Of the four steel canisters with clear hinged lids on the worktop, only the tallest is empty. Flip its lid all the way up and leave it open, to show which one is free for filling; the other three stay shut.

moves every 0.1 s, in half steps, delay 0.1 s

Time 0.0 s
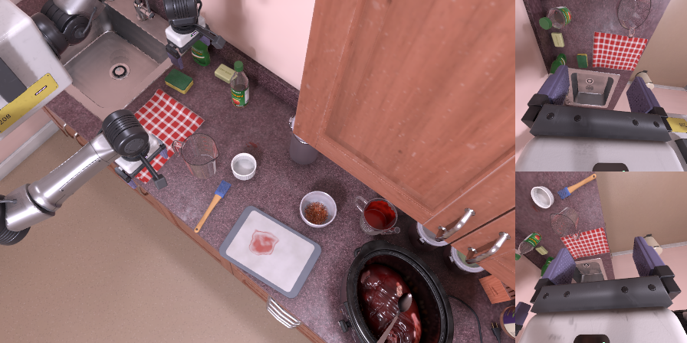C567 R434741360500600500434500424094e366716320 L457738445500600500435500424094e435693523

hold
B499500497
B495500486
B490500469
B484499452
B480498440
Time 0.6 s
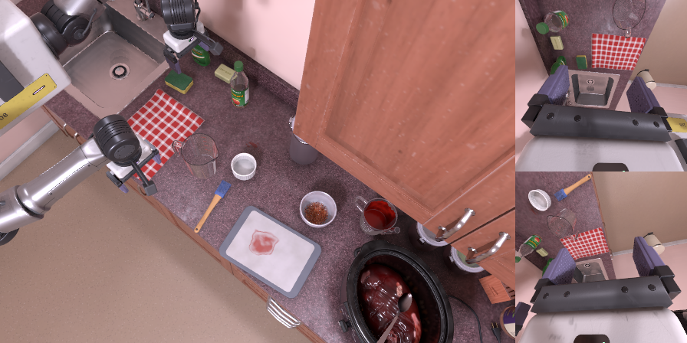C567 R426741354500600500429500430094e354716319 L455737436500600500429500430094e439693517

B478498433
B479497434
B481496441
B486496454
B491498471
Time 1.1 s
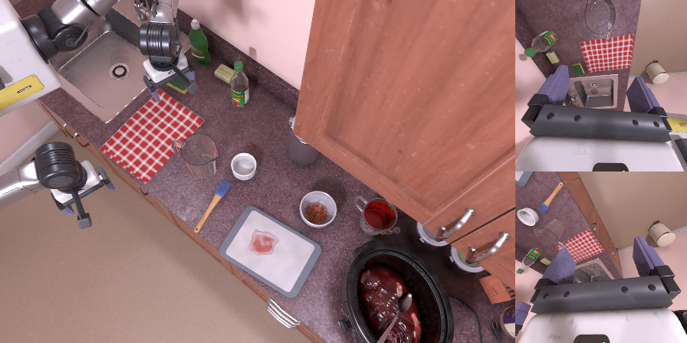C567 R398741340500600500415500447094e321716321 L445738414500600500415500447094e447693496

hold
hold
hold
hold
hold
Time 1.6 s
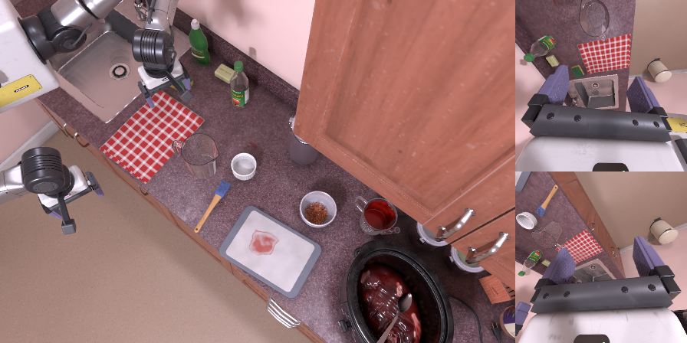C567 R396741339500600500414500449094e319716322 L444738412500600500414500448094e447693494

hold
hold
hold
hold
hold
